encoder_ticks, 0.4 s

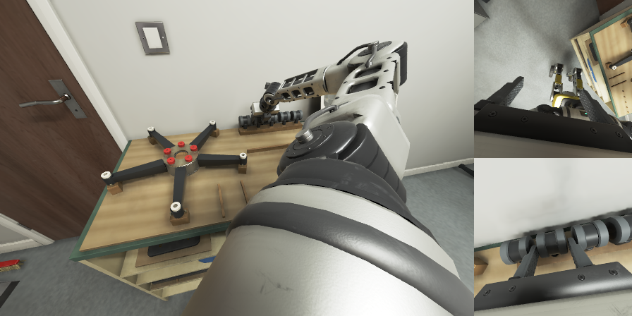R joints 43 104 -72 84 -107 32 49, 337 -728 82, 41 -47 -78, -75 -66 1, 57. L joints 169 40 -124 89 -34 116 -136, 295 235 485, 0 0 -100, 0 -100 0, 110. Torso joints 370. Base. Head -60 42. Camera 82 -72 449, 37 -64 -67, -87 -50 0
2534,3235,1230,3004,827,2415,2606,57,3973,2507,639,3065,1657,3363,501,110,370,0,0,2048,1365,2525

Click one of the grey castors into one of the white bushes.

2533,3226,1230,2994,827,2413,2603,57,3973,2506,639,3065,1657,3363,501,110,370,0,0,2048,1366,2525
